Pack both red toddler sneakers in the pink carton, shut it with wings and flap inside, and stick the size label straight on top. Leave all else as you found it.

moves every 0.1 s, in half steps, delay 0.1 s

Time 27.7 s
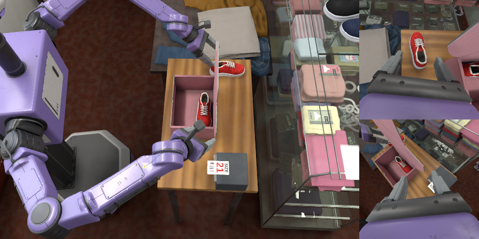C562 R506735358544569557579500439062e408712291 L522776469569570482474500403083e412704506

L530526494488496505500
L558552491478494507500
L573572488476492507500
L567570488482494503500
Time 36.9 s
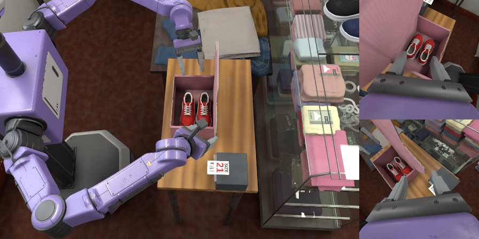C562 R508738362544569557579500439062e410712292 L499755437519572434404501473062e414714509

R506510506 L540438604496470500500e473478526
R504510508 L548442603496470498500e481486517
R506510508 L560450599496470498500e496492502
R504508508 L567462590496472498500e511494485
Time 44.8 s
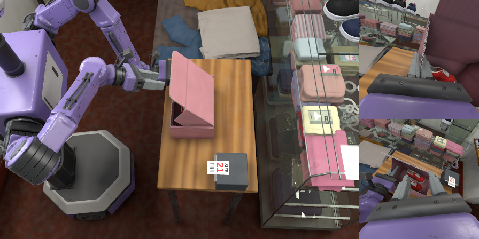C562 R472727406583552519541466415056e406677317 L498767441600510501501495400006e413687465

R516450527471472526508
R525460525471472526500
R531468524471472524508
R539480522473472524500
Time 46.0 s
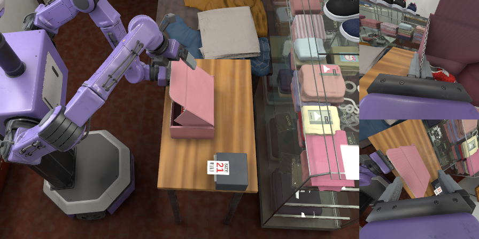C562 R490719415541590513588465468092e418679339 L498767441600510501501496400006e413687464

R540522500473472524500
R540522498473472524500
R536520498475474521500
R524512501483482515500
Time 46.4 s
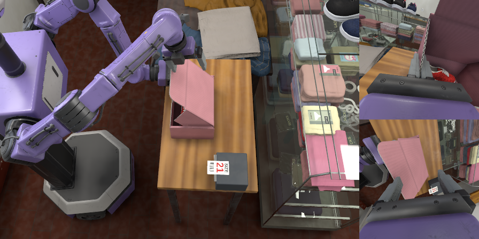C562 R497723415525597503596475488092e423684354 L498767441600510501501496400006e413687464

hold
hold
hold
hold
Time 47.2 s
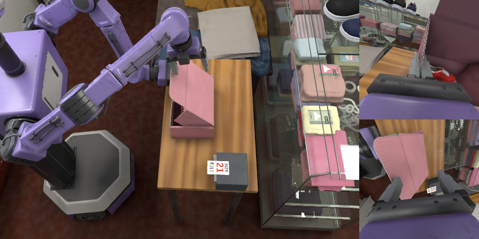C562 R497726415521598499598479495092e425688361 L498767441600510501501496400006e413687464

R476536501501500514500
R478540501501500516500
R478548501501500520500
R480556501499500522500
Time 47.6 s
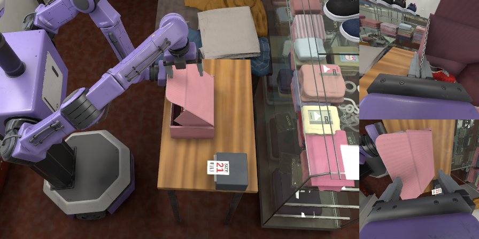C562 R493732415513599500599487496092e425688358 L498767441600509501501495400006e413687464

R484564501499500524500
R490566501499500522500
R496568500501500518500
R504566500501500514500
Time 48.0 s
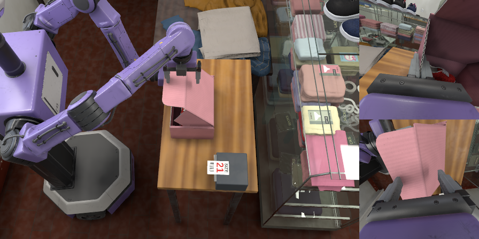C562 R490742415498600500600502496092e428693359 L498767441600509501501496400006e414688464

R512564499501500510500 L502502500
R520560499500500508488
R526556499
R530548498500500498500
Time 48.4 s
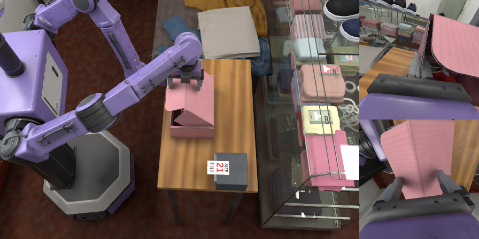C562 R491752415491600501599509496081e431699361 L498767441600509501502496400007e414688464

R524534499
R514522499
R506512500
hold
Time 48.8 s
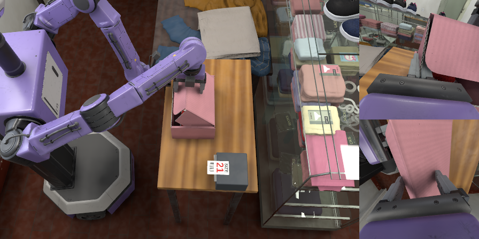C562 R494757415492600501600508496081e433704363 L498767441600510501502496400006e414688464

R502508500498500500497
R502506500498500500496
hold
R500506500500500500500
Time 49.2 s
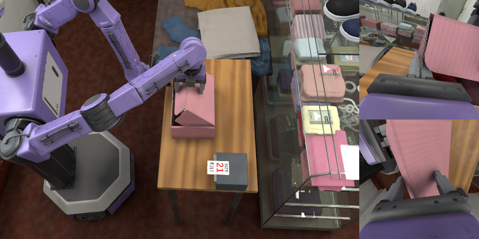C562 R495757415493600500600507496078e433704363 L498767441600510501501496400006e414688464

hold
hold
hold
R500506500500500500503 L500500500498500502516
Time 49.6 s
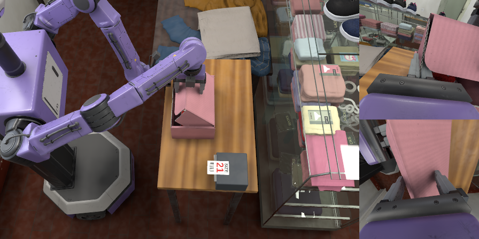C562 R495757415493600500600507496077e433704363 L498767441600510501501496400006e414688464

hold
hold
R500502500500500500497 L502500500500500500500
L488502503
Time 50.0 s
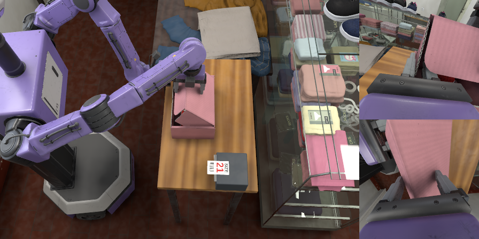C562 R495757415493600500600507496080e433704363 L498767441599510501502495400022e413687465

L462502506
R500502500 L430502508500502502500e479476491
L408498507500504504500e469464490
L402488511503508510500e454448509
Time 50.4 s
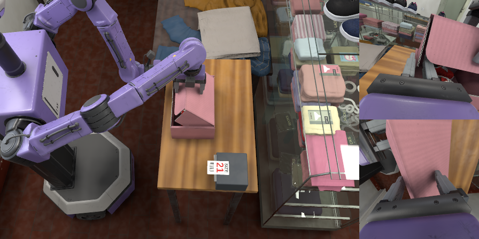C562 R495757415493600500600507496079e433704362 L489767442599511500501495400022e411684464

L407474521505516520500e434430546
L436464536507522526478
L483460547508526530500
L533478544510526532500e446476639
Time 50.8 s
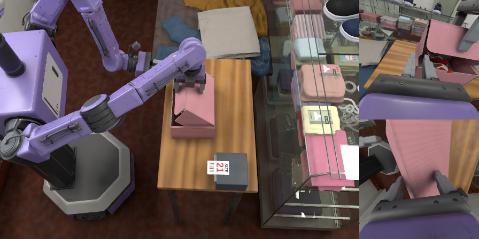C562 R495757415493600500600507496079e433704363 L477763446597522492492498400005e402675470

L568506528510526532500
L574538506508526532500
L563558484508524528500
L543558474505518522500
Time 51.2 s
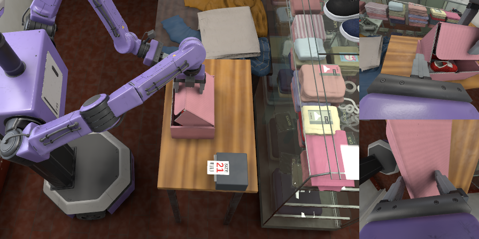C562 R495757415493600500600507496078e433703362 L487764450589540478477500403000e397674490

L521548475
R500508498500500496497 L507530482
R500516500499500486496 L500516492
R496524500499500474500
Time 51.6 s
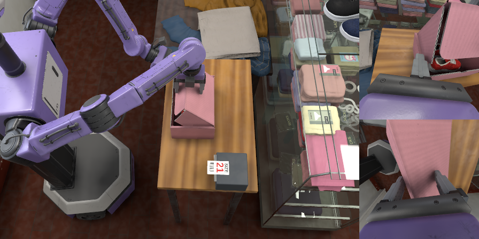C562 R495758415495600500600505496075e433703362 L491772446585546474471500404000e403679490

R492530500498498466500
R490532501500498462497e489464443
R490534499500498460500
R490532499500500464500
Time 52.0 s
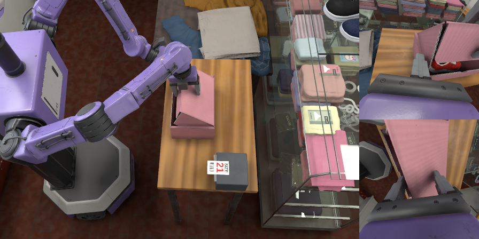C562 R493762415515599499599485497072e432698353 L491772446585546474471500404000e403680490

R492530500498500472500
R492526500499500484500
R490524501500500498500
R490520501501500510500
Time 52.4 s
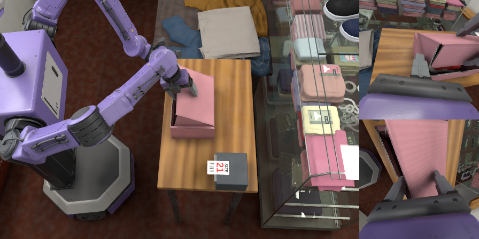C562 R491767415532595499595468497073e430694348 L491772446585546474471500404000e403680490

R488518501501500520500
R492514500501500522500
R494510500
hold
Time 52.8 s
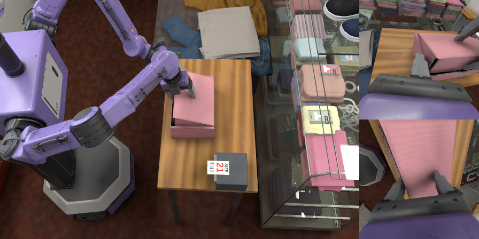C562 R490769415524597499597476496073e431696348 L491772446585546474471500404000e403680490

hold
R496506500500500504521
R482512499500500498500
R468518500500500492500
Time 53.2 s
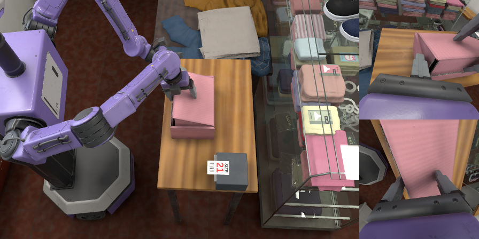C562 R489769415522598499597478497093e431696348 L491772446585546474471500404000e403680490

R470530500499500482500 L500504498
R476542499499502478500 L500504500
R490550501499500474500 L498498508
R498550500499500474500 L495490522
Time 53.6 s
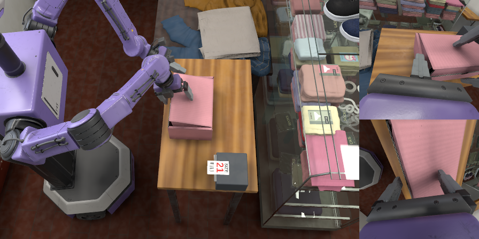C562 R485774415533594499594467496094e430695346 L490772446585546474471500404000e403680490

R502542500499500478500 L486474543e466482532
R502532500499500482500 L481462555e450478543
R500518500 L482468543
R498510500500500496500
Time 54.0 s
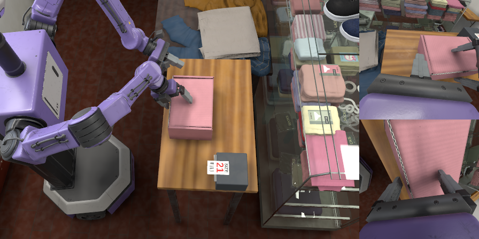C562 R485781415547588498588453496094e430694347 L488767453585546474471500404000e398677495

hold
hold
hold
hold
hold
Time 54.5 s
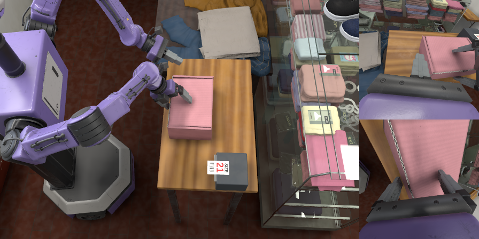C562 R485781415548588498587452496094e430694347 L487766454585547474471500404000e395676498

L502502502
hold
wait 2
R484482493500498500500
R467462480502496494500 L502500500
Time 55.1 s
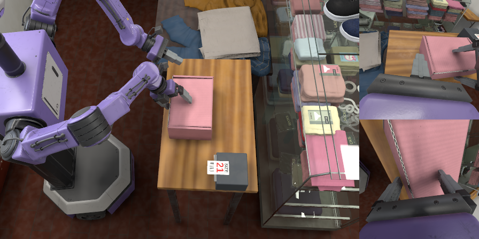C562 R485781415548588498587452496094e430694347 L487766455585547474471500404000e396676498

R457452446505492482500
R457460412506488472500
R470478386510486463500
R483488377510484461500
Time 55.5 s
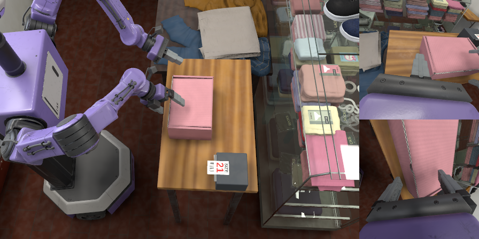C562 R478774405558581503581442499094e424687338 L488766455585547474471500404000e396676498

R503498376510484461500
R515502377510484461478
R531506380510484459500
R542508383510484459471
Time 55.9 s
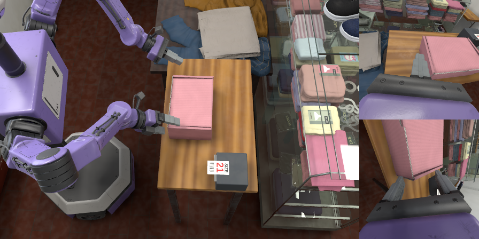C562 R479774383575565515565424502072e415687315 L488766455585547474471500404000e396676498

R554510387510484457500 L500500500
R560512390510484457479
R566512394510484457500
R570512396510484457495
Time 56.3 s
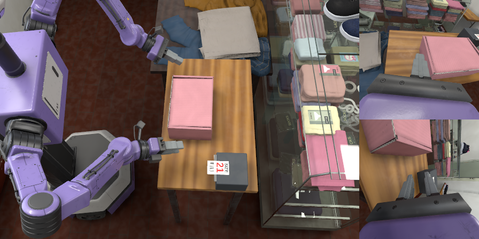C562 R488775364586543527544410502029e405703292 L488766455585547474471500404000e396676498

R571514400510486459500
R569514402508486461500
R550512429504490472500
R526506462
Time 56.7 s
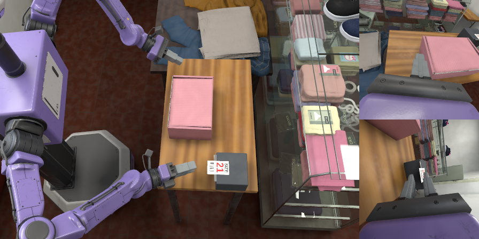C562 R500778347591520536522402499024e394724281 L488766455585547474471500404000e395676498

hold
hold
hold
hold
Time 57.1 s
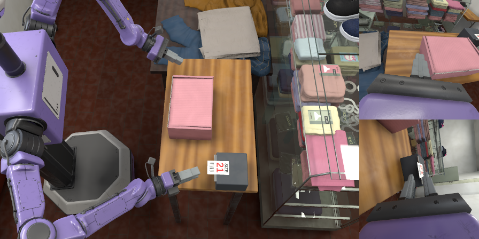C562 R502778344591516538518402499024e393727280 L488766455585547474471500404000e396676498

hold
R525502509
R545506518
R561508525
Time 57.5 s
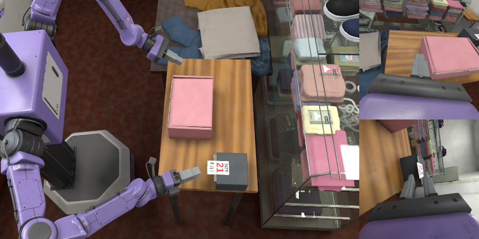C562 R504778344591516538518402499024e394726281 L487766455585547474471500404000e396676498

R557510525
R539506518500500500500
R519502509500500500476
hold
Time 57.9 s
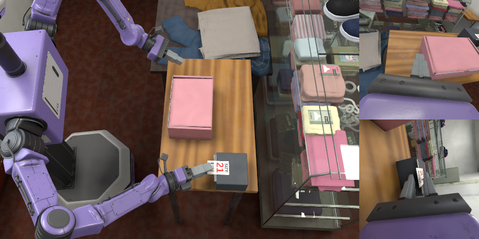C562 R513780349591516538518402499024e406723287 L488767455585547474471500404000e396676498

R502500500
hold
hold
hold
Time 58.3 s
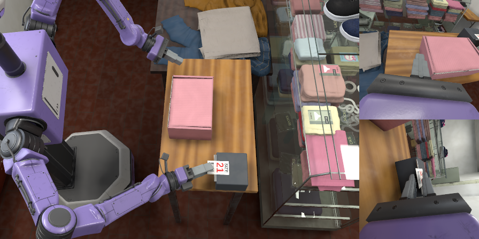C562 R513780349591516538518402499004e407723288 L488766455585547474471500404000e396676498

hold
hold
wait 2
R498484500 L511498483502512502500
R496466506 L522496467504526504500
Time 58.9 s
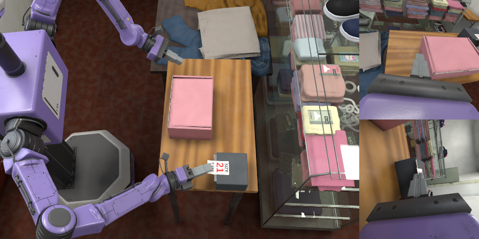C562 R513780349591516538517401499000e407723288 L488766455585547474471500404000e396676498

R486448541500500504500 L532494456506536506500
R473446582500500506500 L530494456506538506500
R462454614501500510500 L530494456506538506500
R459464624501500512500 L530494456506540506500
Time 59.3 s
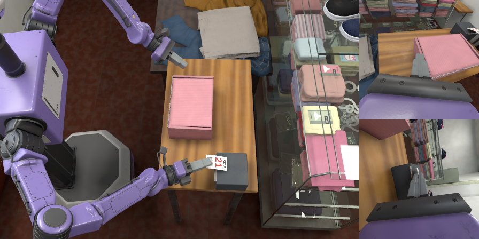C562 R510771357591518538520402499000e408716290 L493766447576550460452502412000e399683505

R457472627501502512500 L532494456508540506500
R455476627501502512500 L532494456508538506500
R455480627501502512500 L530494458506538506500
R455482627501500512500 L530494458506538506500
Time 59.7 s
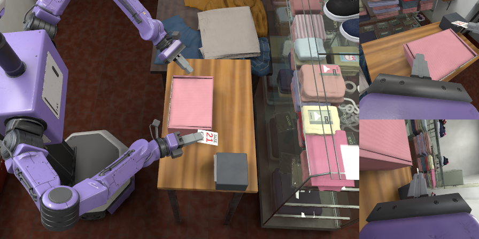C562 R504767376590523537526403498000e415707299 L498765440565555447435504424000e402692510

R455486629501500514500 L530494460506538506500
R455488631501500514500 L530494458506538506500e544576494
R455492629501500514500 L528494458506538506500
R457498623501500512500 L526494460506536506500
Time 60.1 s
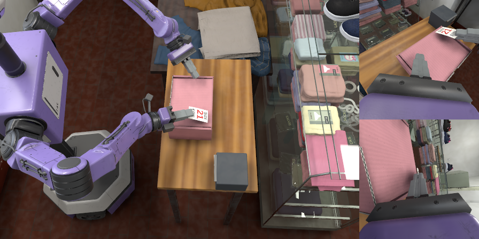C562 R496764398588530537534406498000e423697315 L503764433550560437419504441000e409705512

R469502586501500510500 L517494473504526504500
hold
hold
R498498498
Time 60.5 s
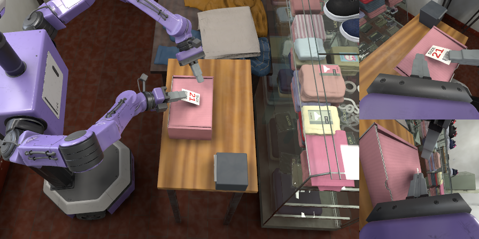C562 R490764415586536537539408498000e427694330 L506763428536563431410503456000e415712507

hold
hold
hold
R500512500 L497508476
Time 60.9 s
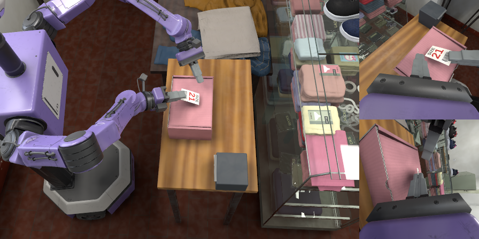C562 R490764415586536537539408498000e427694330 L506763428536563431410503456000e415712507

R500524498 L493516450
R502534498500502500500 L490522430
R502534498 L492524430
R502522500 L493528446
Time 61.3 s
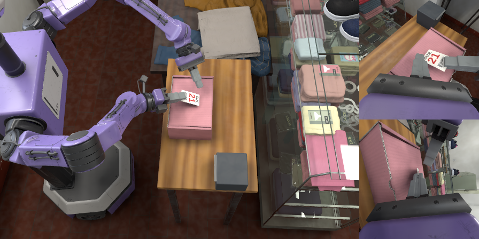C562 R490767415586536537539408498000e428695330 L505765422536563431410503456000e417712504

L494532466
L497532486
R498500500 L498528496
L500518500
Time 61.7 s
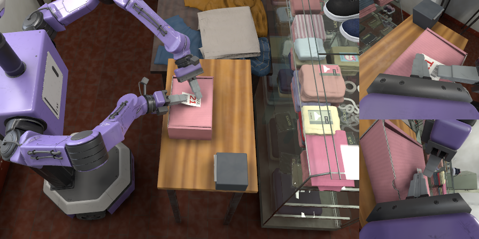C562 R490770415586536536539408497000e429697331 L505770414536563431410503456000e419712499

R500500500500500500512 L500510500
hold
L500508500
hold
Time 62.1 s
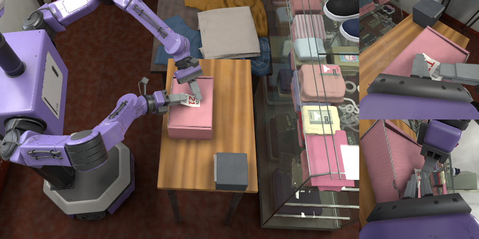C562 R490770415586536536539408497012e429697332 L504772414537562431410504456000e420714499

hold
hold
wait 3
R504502500
hold
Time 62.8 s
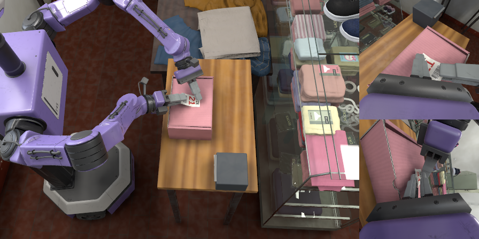C562 R490770415586536536539408497012e429697331 L505772414537562431410504456000e420714499

hold
hold
R476498501500500504500
R454496497501500510500 L500506500
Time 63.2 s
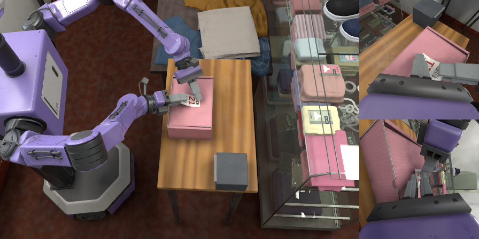C562 R491770415586536536539408497012e429697331 L505772414537562431410504456000e420714499

R450496465501500520500
R464498434502500528500
R484506433501500526500 L500506500
R491514454503500518500
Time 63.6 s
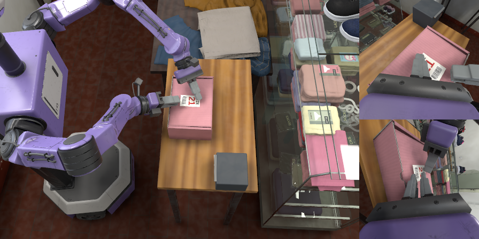C562 R483770410582543536548412497012e426694325 L504772414537562431410503456000e420714499

R499520482
R500518496 L498506504
L482506505
R502508500 L466508504e487492523
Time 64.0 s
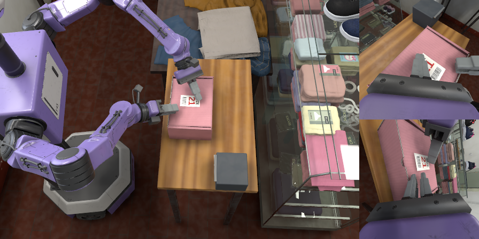C562 R482772404579549537554416496012e423695318 L504772414537562431410504456000e420714499

L452508503
L446508503
L444508503
L448510501
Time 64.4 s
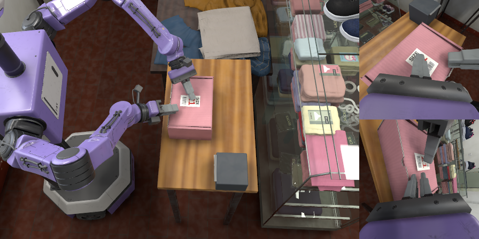C562 R482772404579549537554416496011e423695318 L497772414537562431411504455000e417711504

L461508486
L480506471
L508506469
L533504480
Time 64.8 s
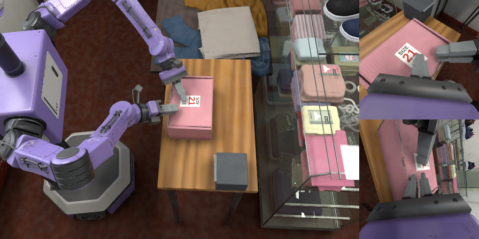C562 R482772404579549537554416496011e423695318 L490773413537562431411504455000e414706505

L550504491
L558504497
L558504497
L554504497
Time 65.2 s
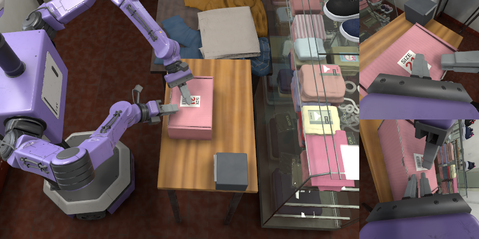C562 R482772404579549537554416496011e423695318 L497772410537562431410504456000e418709500

L538504498
hold
hold
hold
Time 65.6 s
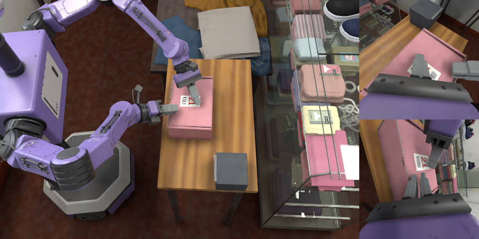C562 R482772404579549537554416496011e423695318 L504772410537562431410503456000e420713497

R502482498 L502480504e496496506
R500458492 L503454510
R492434470 L500430534
R481426449 L493422556
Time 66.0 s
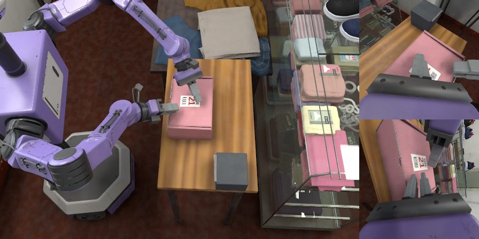C562 R482768404579549537554416496012e422693318 L504768411537563431411503456000e420712498

R472424431 L492422577
R472426427498500500540 L495424582500500500540
R474430425498500500540 L497428584500500500540
R476436429500500500540e404504423 L496432578500500500540
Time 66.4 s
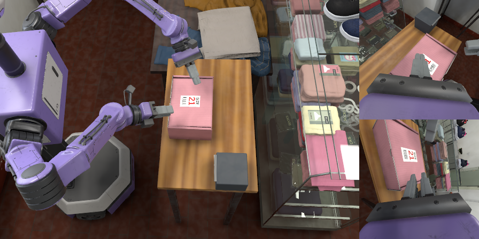C562 R478755392579549537554416496029e408688305 L503754423537563431411504455015e414706505

R483454451500500500515e435514444 L495452554500502500529
R491476474e466512470 L497474526
Re492502492
hold
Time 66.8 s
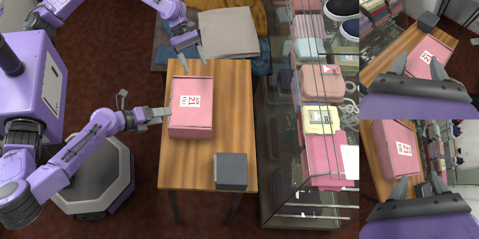C562 R475748384579549537554416496060e396689295 L502746432536562431410504456060e409704511

hold
L498500500
hold
hold
